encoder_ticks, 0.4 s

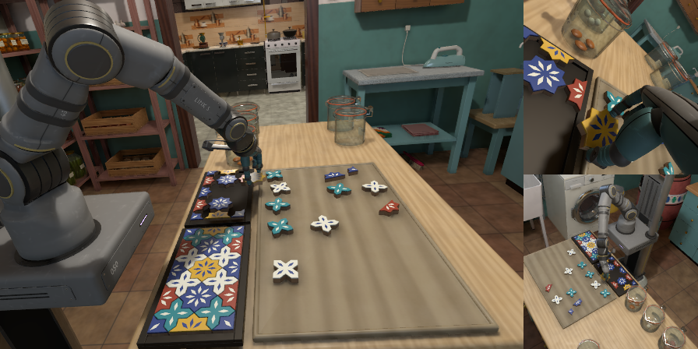R joints 16 40 50 112 -15 12 -33, 434 275 843, 1 2 -100, 41 91 2, 31, tips 13 10 105, 13 69 106, 6 38 53. Torso joints 507. Base. Camera 491 -485 1223, -4 90 -44, 100 1 -8
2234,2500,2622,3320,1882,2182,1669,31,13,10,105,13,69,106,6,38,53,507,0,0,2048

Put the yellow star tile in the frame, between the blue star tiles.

2251,2404,2661,3505,1911,2073,1705,16,13,21,104,14,58,105,6,38,54,507,0,0,2048
